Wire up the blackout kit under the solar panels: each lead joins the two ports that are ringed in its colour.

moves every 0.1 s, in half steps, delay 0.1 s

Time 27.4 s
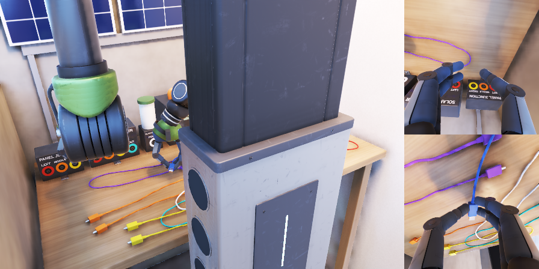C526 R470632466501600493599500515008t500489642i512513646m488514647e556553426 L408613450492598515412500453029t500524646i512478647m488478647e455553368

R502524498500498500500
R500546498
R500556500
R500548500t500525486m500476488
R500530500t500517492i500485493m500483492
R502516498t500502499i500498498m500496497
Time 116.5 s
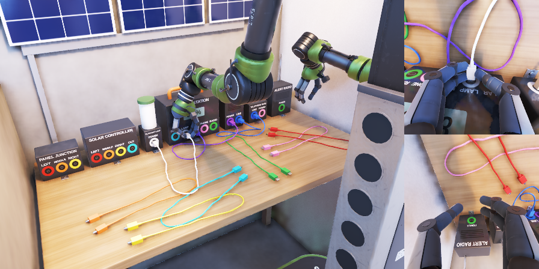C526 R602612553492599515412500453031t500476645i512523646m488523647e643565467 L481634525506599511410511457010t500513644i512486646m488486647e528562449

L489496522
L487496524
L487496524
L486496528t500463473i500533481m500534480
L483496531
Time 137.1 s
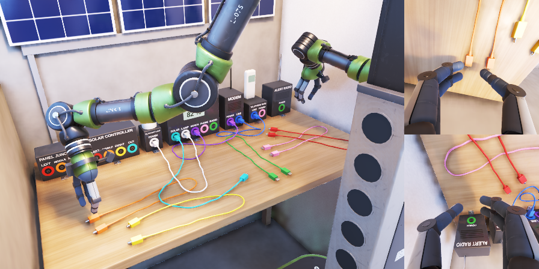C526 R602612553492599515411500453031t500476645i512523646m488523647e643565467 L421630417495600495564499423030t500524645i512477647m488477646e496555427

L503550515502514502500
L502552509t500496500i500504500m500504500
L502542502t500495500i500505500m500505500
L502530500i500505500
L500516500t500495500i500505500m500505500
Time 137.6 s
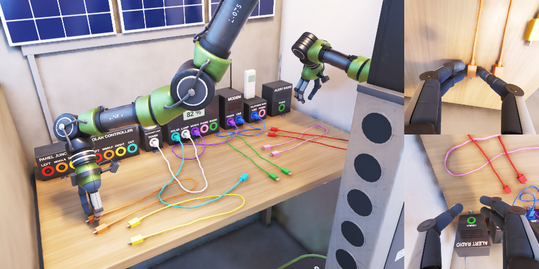C526 R602612553492599515411500453031t500476645i512523646m488523647e643565467 L421640419494600496559500419023t500520645i512481647m488480646e495555428

Lt500495500i500505500m500505500
Lt500495500i500505500m500505500
Lt500495500i500505500m500505500
Lt500493497i500506498m500505498
L504498499t500477488i500518492m500518492
L504492499t500464475i500530483m500529484
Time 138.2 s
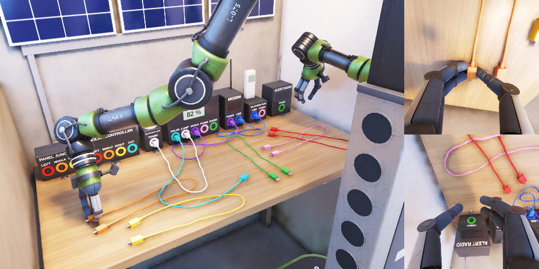C526 R602612553492599515411500453031t500476645i512523646m488523647e643565467 L420641420494600496559500419013t500516646i512485647m488485647e493554428

L504482499t500462472i500533480m500533481
L502468498i500534480m500534481
L502456500t500464475
L502452500t500465476
L502456500
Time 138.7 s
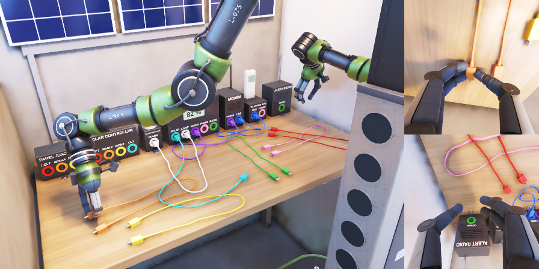C526 R602612553492599515412500453031t500476645i512523646m488523647e643565467 L421638419494600496559500419009t500512643i512485647m488485646e495555428

L502470498
L502482498
hold
hold
hold
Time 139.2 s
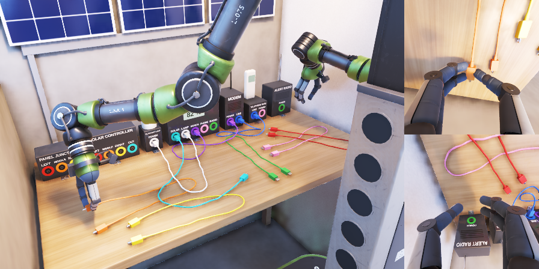C526 R602612553492599515411500453031t500476645i512523646m488523647e643565467 L421632420494600496559500419009t500512643i512486647m488485646e497556428

L501492516
L501486535500504500500
L501478564500514500500
L501474584500526500500
L501476606502544500500t500465477i500535479m500535480
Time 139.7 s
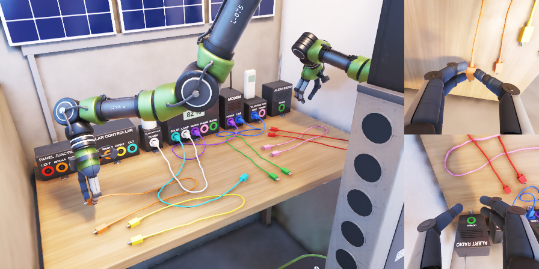C526 R602612553492599515411500453031t500476645i512523646m488523647e643565467 L420630426494600496556500417009t500512643i512486647m488485646e497556429

L502478619504560503500
L502484619504574503500
L504490611504580503500
L502496598504582501500
L502498590504582501500
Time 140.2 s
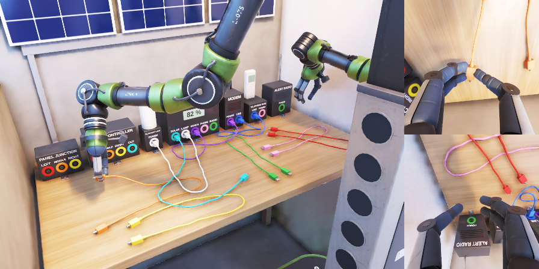C526 R602612553492599515411500453031t500476645i512523646m488523647e643565467 L420627448492600501515502401010t500512643i512486647m488485646e502557436

L502502582504582501500
L501504578504584501500
L499506573504584501500
L498506571504582501500
L498510569504582501500
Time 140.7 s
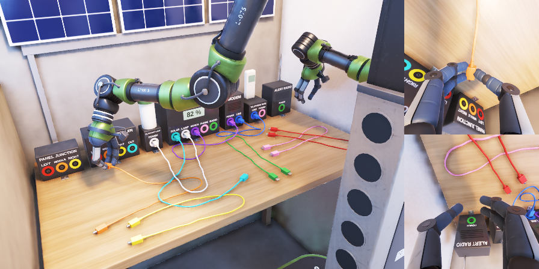C526 R602612553492599515411500453031t500476645i512523646m488523647e643565467 L420628465495600507459504409010t500512643i512486647m488485646e507559439

L497514567504580499500
L495518564504574499500
L492522562504566499500t500466478i500536478m500535479
L487522553502548500500
L487522544502532500500
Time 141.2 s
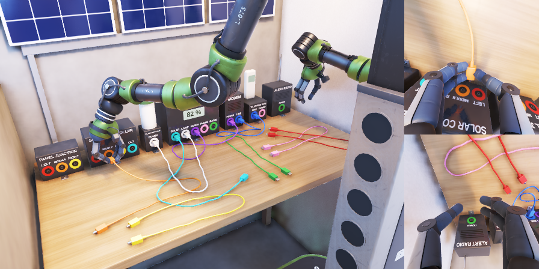C526 R602612553492599515411500453031t500476645i512523646m488523647e643565467 L419631478501599510419507442010t500512643i512486647m488485646e507559441

L490514529
hold
hold
hold
hold
L502500500502502500500
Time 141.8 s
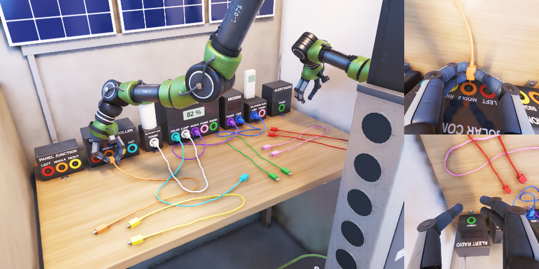C526 R602612553492599515412500453031t500476645i512523646m488523647e643565467 L417634483502599511414507450010t500512643i512486647m488485646e504557444

L499500506
L496500509502502498500
L494498511503502496500
L494498511503504496500
L494496511503504496500
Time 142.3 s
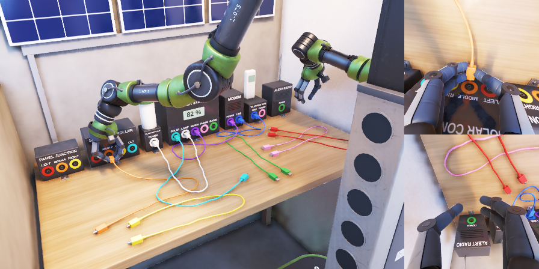C526 R602612553492599515411500453031t500476645i512523646m488523647e643565467 L416634485503599512413508451010t500512643i512486647m488485646e503556444

L493496513503504496500
L493498513
L493498513t500466479i500536477
L495498513
L495496513
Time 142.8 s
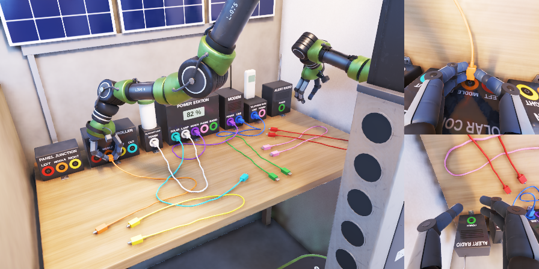C526 R602612553492599515411500453031t500476645i512523646m488523647e643565467 L415634487505599513412511453010t500512643i512486646m488485646e500554446

L495498513
L493496515
L492496517
L490494518
L489494522
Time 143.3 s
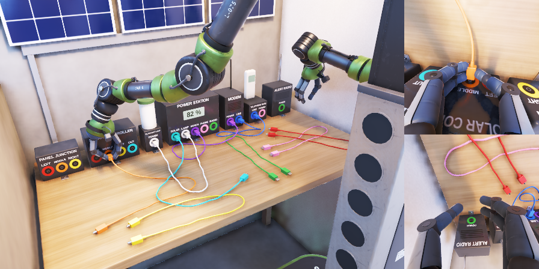C526 R602612552492599515412500453031t500476645i512523646m488523647e643565467 L414634489505599513412511453010t500513644i512486646m488486646e498553448

L489494524
L486494528t500463473i500533481m500533481
L484494529
L483494533
L483494533
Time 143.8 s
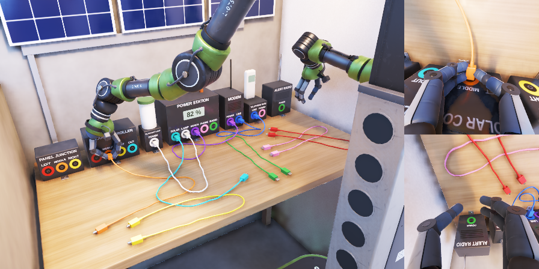C526 R602612552492598515412500453031t500476645i512523646m488523647e643565467 L413634490506599512412511453009t500512643i512486646m488485646e496551450

L482494537
L479494541
L499504504500500500500 B500500500
hold
hold
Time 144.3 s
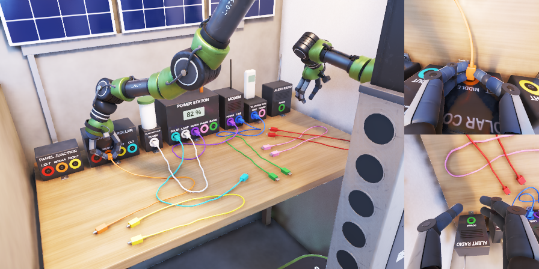C526 R603612552492598515412500453031t500476645i512523646m488523647e643565467 L413634490507599512412511455009t500512643i512485646m488485646e495550450

L499502506
hold
hold
L498502508
L502502500
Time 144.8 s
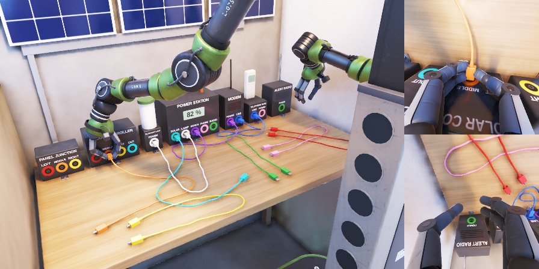C526 R602612552492599515412500453031t500476645i512523646m488523647e643565468 L413634490507599512412512455009t500512643i512485646m488485646e495551449

L505502495
L506502493
hold
hold
hold
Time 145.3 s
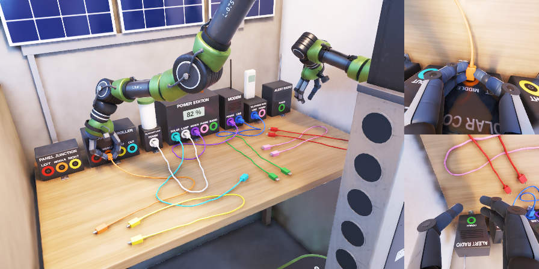C526 R602612553492599515412500453031t500476645i512523646m488523647e643565467 L413635490506599512412511455009t500512643i512485646m488485646e497552449

L502498498500500500500
hold
hold
hold
L502498498500500500500
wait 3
Lt500466477i500533482m500532483
L503500496t500482491i500517493m500517493
L506502493498498500500t500501500i500500501m500500501
L506502493496498499500t500501500i500499500m500499500
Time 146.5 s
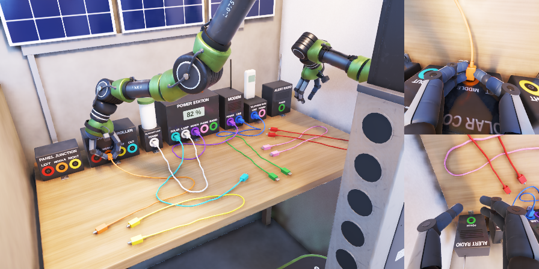C526 R602612553492599515412500453031t500476645i512523646m488523647e643565467 L413634490507599513411512455010t500512643i512485647m488485646e497552448

L506502493t500502500i500497500m500498500
Lt500503500i500497499m500497499
hold
Lt500502500i500498500m500498500
Lt500502501i500497500m500498500
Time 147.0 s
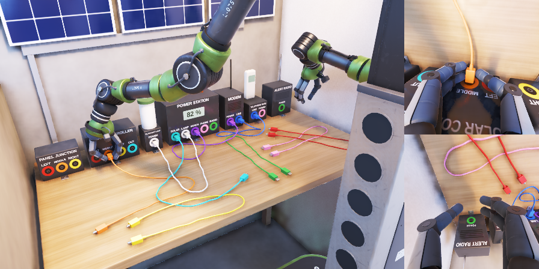C526 R602612553492599515412500453031t500476645i512523646m488523647e643565467 L414635489507599511412511454018t500517643i512481647m488481646e497552448

Lt500503501i500498500
Lt500504502
hold
Lt500503501i500499500
L504488493500498500500t500504500i500498500m500498500
L507472485500496500500
L512458464500484502500t500502500
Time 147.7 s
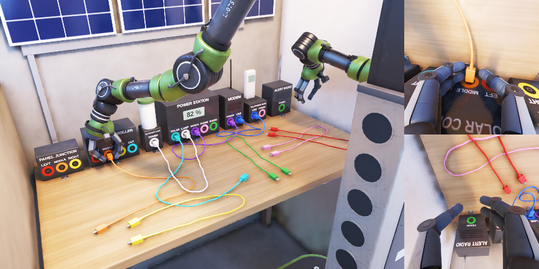C526 R602612553492599515412500453031t500476645i512523646m488523647e643565467 L414634488507599511412511454027t500523645i512478647m488478646e497552448

L517452438500466502500
L523458407497444504500
L528470381497426504500
L530482363495414503500
L530490355493408503500
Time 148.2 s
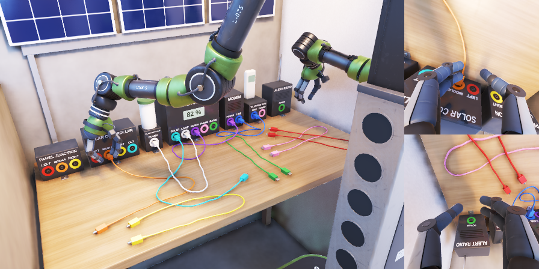C526 R602612553492599515412500453031t500476645i512523646m488523647e643565467 L417627473501599512430509429030t500524645i512477647m488477646e504557442

L528496353493404503500
L530498353491402502500
L529498351491400502500
L531498351492400500500
L529498351492400500500
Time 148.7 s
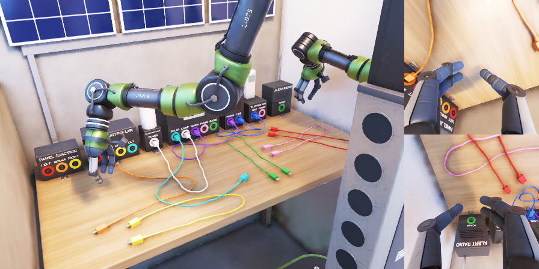C526 R602612553492599515412500453031t500476645i512523646m488523647e643565467 L422626444493600506490505401030t500524645i512477647m488477646e510561433

L528498353492402498500
L527502360493410496500
L524506374493418496500
L520512400495436497500
L515518428496452499500
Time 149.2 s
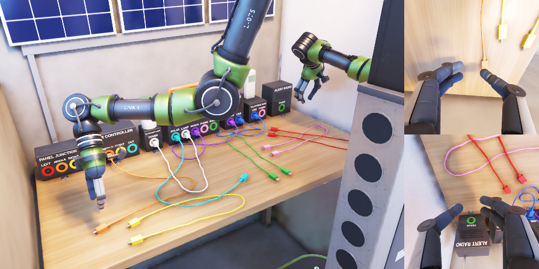C526 R602612553492599515412500453031t500476645i512523646m488523647e643565467 L427627416494600497551501414030t500524645i512477647m488477646e508560426

L511520455498470500500
hold
hold
hold
hold
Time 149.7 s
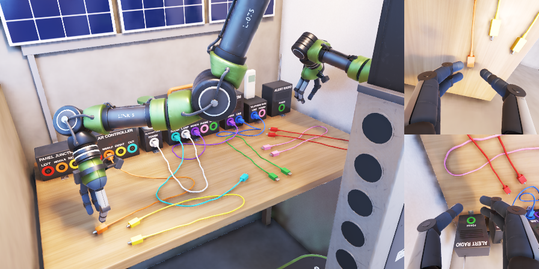C526 R602612553492599515412500453031t500476645i512523646m488523647e643565467 L429630408495600495565499424030t500524645i512477647m488477646e505560424

L502520502500496500500
L503542505502492500500
L503556505502492500500
L504554503t500496500i500505500m500504500
L502542500t500495500m500505500
L502530500500498500500t500495500i500505500
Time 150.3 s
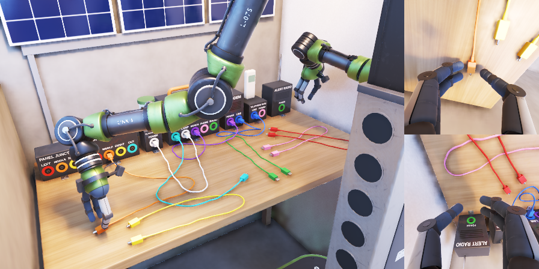C526 R602612553492599515412500453031t500476645i512523646m488523647e643565467 L429637409495600495568500427028t500523645i512478647m488478646e503559424

L502516500t500495500i500506500m500505500
L502508500t500495500i500505500m500505500
Lt500495500i500506500m500505500
Lt500499500i500506500m500505500
Lt500492497i500506498m500506498
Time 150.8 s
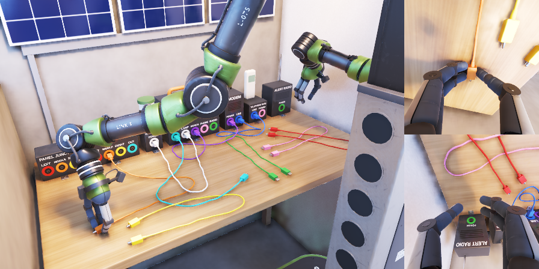C526 R602612553492599515412500453031t500476645i512523646m488523647e643565467 L428641409495600495569500427014t500516646i512485647m488485647e501558424

L505500497t500476487i500519491m500518492
L505494497t500463475i500529483m500529484
L504484499t500461471i500532480m500532481
L502468498t500462474i500533481
L502454500t500464476i500534480m500533481
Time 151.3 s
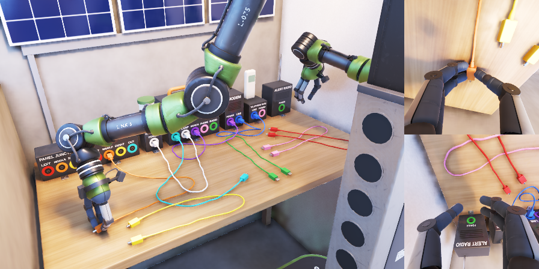C526 R602612552492599515412500453031t500476645i512523646m488523647e643565467 L429640409495600495569500427009t500512643i512486647m488486646e502558424

L502452500m500534480
L502456500
L502470498
hold
hold
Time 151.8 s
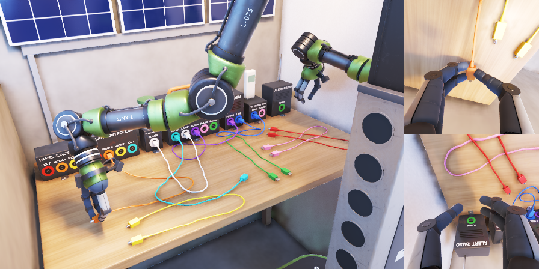C526 R602612553492599515412500453031t500476645i512523646m488523647e643565467 L429632409495600495569500427009t500512643i512486647m488486646e504559424

hold
hold
L511494515500502502500
L524490533501508504500
L541484557501518504500t500465477i500535479
L554480574501530504500
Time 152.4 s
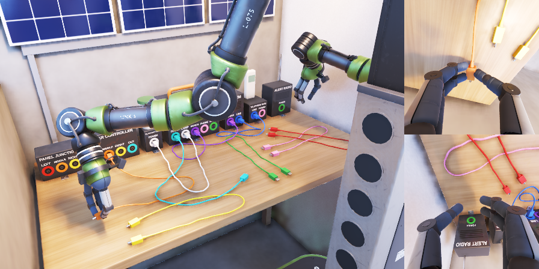C526 R602612552492599515412500453031t500476645i512523646m488523647e643565467 L430631412494600495567500426009t500512643i512486647m488486646e506560424

L566478595502546502500
L576478607502560500500
L580478616502572498500
L582480619502578498500
L582482617504582499500
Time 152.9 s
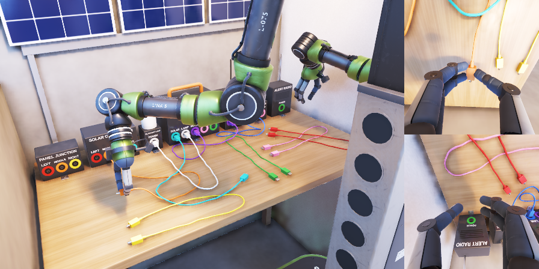C526 R602612553492599515412500453031t500476645i512523646m488523647e643565467 L444627432492600499536502407009t500512643i512486647m488486646e523564427

L581482615506584501500
L578484610506586501500t500466478m500534479
L576484609506586501500
L576486609506586499500
L577484612506586499500
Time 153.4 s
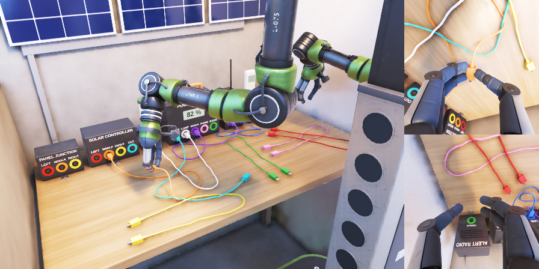C526 R602612553492599515412500453031t500476645i512523646m488523647e643565467 L459624455493600506479504402009t500512643i512486647m488486646e539566424

L579484614507586497500
L580484616505586497500
L580486618505582497500
L580486618505576497500
L573486611505564497500
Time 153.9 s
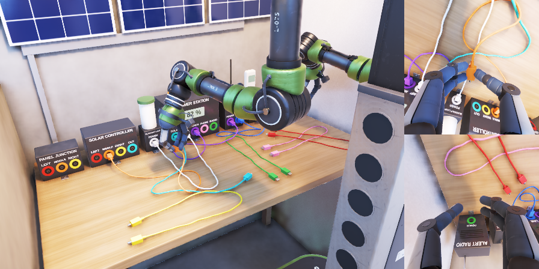C526 R602612553492599515412500453031t500476645i512523646m488523647e643565467 L475621479499599510428507431009t500512643i512486647m488486646e544566419

L565486599505550497500
L553488580502532498500t500466479i500536478m500535479
L541490559502516498500
L525492536
hold
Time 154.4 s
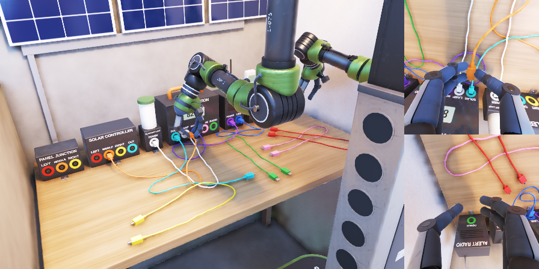C526 R602612553492599515412500453031t500476645i512523646m488523647e643565467 L486619496503599511412508454010t500513643i512486647m488486646e541566421

hold
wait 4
L500500498
L498500498
hold
hold
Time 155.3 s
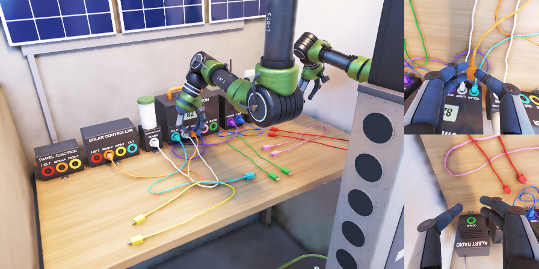C526 R602612553492599515412500453031t500476645i512523646m488523647e643565467 L487619497504599512412509454010t500513643i512486647m488486646e540566422

hold
hold
Lt500466480i500536477m500535478 B500505500
B500513500
B500522500
B500531500
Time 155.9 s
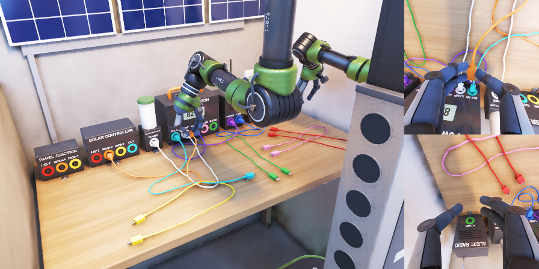C526 R600613552492599515412499453031t500476645i512523646m488523647e641565466 L485619496503599512412508454010t500514644i512487646m488487646e538566421

B500540500
B500548500
Lt500464478i500534479m500533479 B500554500
B500559500
B500564500
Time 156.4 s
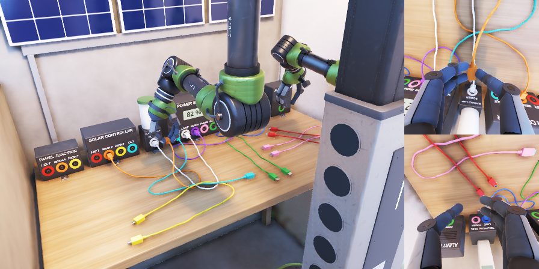C526 R579612540492599515412500453031t500476645i512523646m488523647e622565456 L464619485504599512412509454010t500514644i512487646m488487646e519566411

B500567500
B500569499
B500570499
B500570500
B500568500
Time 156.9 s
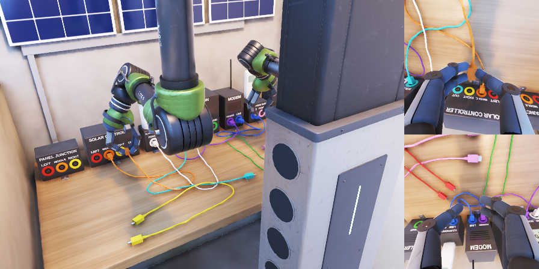C526 R547612523492599515411500453031t500476645i512523646m488523647e591565440 L432619468504599512412509454010t500514644i512487646m488487646e488566395

B500565500
B500561500
B500556500
B501549500
B501541500
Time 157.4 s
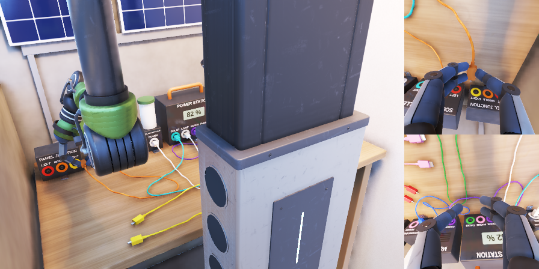C526 R518612508492599515411500453031t500476645i512523646m488523647e562565424 L403619453504599512412509454010t500514644i512487646m488487646e459566379

B500533500
B499525500
B500516500
hold
hold
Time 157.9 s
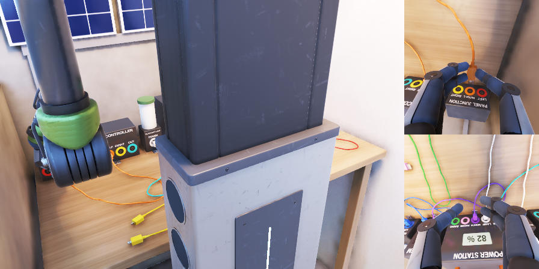C526 R506612501492599515411500453031t500476645i512523646m488523647e548565417 L391619447504599512412509454010t500514644i512487646m488487646e445566372

hold
hold
hold
hold
L492510509
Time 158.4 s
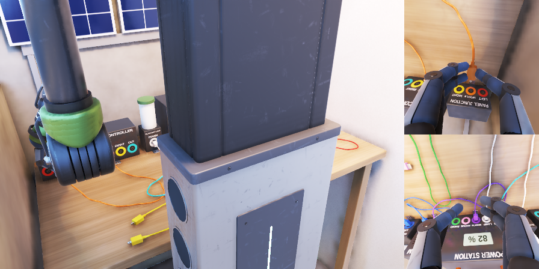C526 R507612502492599515411500453031t500476645i512523646m488523647e547565417 L392619447504599512412509454010t500514644i512487646m488487646e444566372

L485522523
L476538546
L470550559
L464556566
L465558564
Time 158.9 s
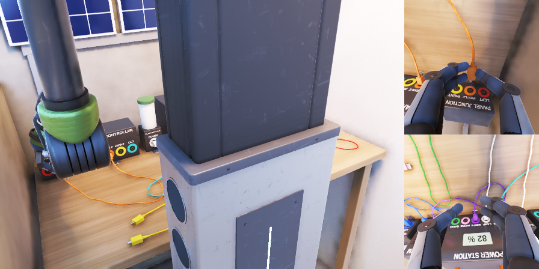C526 R507612502492599515411500453031t500476645i512523646m488523647e547565417 L388625454504599512412509454010t500514644i512487646m488487646e441566378

L468548555
L477538544
L486522528
L493510513
hold
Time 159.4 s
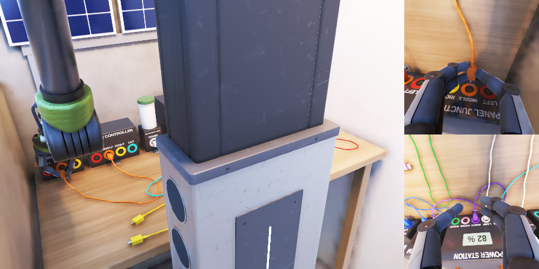C526 R507612502492599515411500453031t500476645i512523646m488523647e547565417 L382634464504599512412509454010t500514644i512487646m488487646e435564389

hold
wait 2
L500498502
L498498508
L496498511500498502500
L495498513
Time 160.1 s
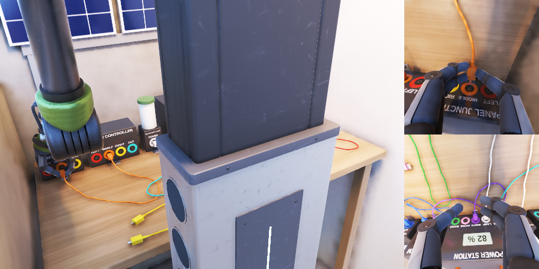C526 R507612502492599515411500453031t500476645i512523646m488523647e547565417 L382634465504599512412509454010t500514644i512487646m488487646e435564390

L495498513499498504500
L495498513
L495498513
L493498513
L493498513
